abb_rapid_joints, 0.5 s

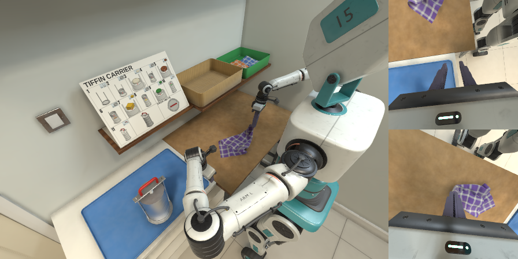R joints 85 59 -101 114 -91 70 -136, 398 -223 101, -3 17 -98, -17 97 17, 2. L joints 91 79 -108 121 -84 63 -52, 352 279 115, 0 -31 -95, -100 -1 0, 39. Torso joints 401. Base. Camera 30 641 900, 54 -49 -69, -70 -71 -5
T_ROB_R: MoveAbsJ [85.1,59.2,-101.3,113.7,-91.4,69.7,-136.4], vmax, fine, tool0;
T_ROB_R: g_MoveTo 1.8;
T_ROB_L: MoveAbsJ [91.2,79.3,-108.5,121.1,-84.0,63.2,-52.2], vmax, fine, tool0;
T_ROB_L: g_MoveTo 38.7;
Set_torso [401.1];
Set_base [0.0,0.0,0.0];

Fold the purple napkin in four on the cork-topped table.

T_ROB_R: MoveAbsJ [84.9,59.3,-101.4,113.5,-91.5,69.6,-136.7], vmax, fine, tool0;
T_ROB_R: g_MoveTo 2.9;
T_ROB_L: MoveAbsJ [90.6,77.6,-108.3,121.0,-84.2,62.2,-50.5], vmax, fine, tool0;
